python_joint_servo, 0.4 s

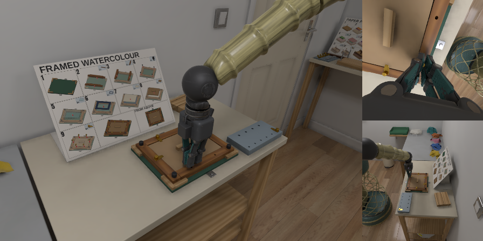R joints 116 28 48 114 103 55 -15, 655 -68 863, 0 0 -100, -100 4 0, 6. Torso joints 627. Camera 289 323 1316, 63 -58 -52, -65 -76 5
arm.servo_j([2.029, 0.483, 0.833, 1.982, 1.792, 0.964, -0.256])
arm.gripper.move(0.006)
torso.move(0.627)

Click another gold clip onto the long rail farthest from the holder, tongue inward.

arm.servo_j([2.000, 0.471, 0.817, 1.974, 1.761, 0.938, -0.239])
